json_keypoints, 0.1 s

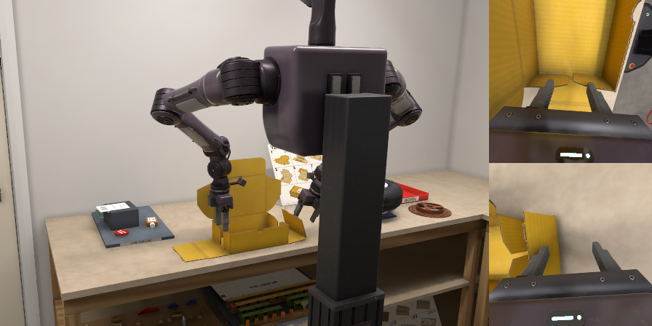R 462 -249 59, 36 19 -91, -1 -98 -21, 75. L 460 101 84, 0 -5 -100, -100 3 0, 56. Base. Camera -1006 747 664, 87 -44 -22, -44 -90 1
{"right": {"points": [418.8, -271.4, 168.2, 462.7, -202.3, 68.5, 462.0, -294.9, 48.9]}, "left": {"points": [459.7, 106.6, 203.7, 421.7, 101.7, 83.7, 498.1, 99.4, 84.0]}, "base": [0.0, 0.0, 0.000]}

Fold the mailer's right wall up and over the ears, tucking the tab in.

{"right": {"points": [411.0, -248.2, 184.9, 462.1, -180.0, 88.0, 461.4, -273.1, 68.8]}, "left": {"points": [460.7, 108.4, 195.8, 421.5, 103.4, 76.0, 499.1, 101.1, 75.9]}}
